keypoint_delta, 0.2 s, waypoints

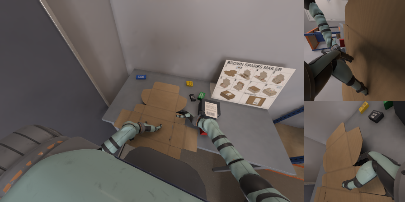R 168 614 347, -98 9 18, 20 57 79, 62, tips 13 3 104, 17 78 105, 4 76 105. L 1 645 280, 22 70 68, -96 4 26, 81, tips 9 10 103, 15 -89 104, 3 -90 105. Base. Head 22 52. Camera 657, -1 80 60, 100 1 0

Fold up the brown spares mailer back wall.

R500499501501503503499498496t500500500i501496501m500500500 L500503501499502499499502499t506500500i503500500 B500500500
